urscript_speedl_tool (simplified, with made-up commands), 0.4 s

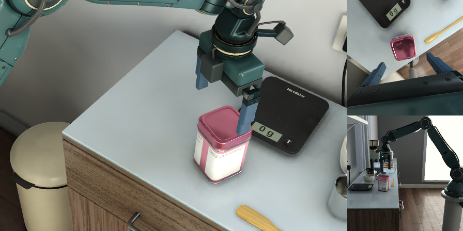R 125 677 684, 0 100 0, 53 0 -85, 110. Camera 850, 5 72 69, 100 -7 0

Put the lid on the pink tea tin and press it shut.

speedl(in_tool([-0.049, 0.000, -0.055, 0.00, 0.00, 0.00]), a=5)
rq_move(1)
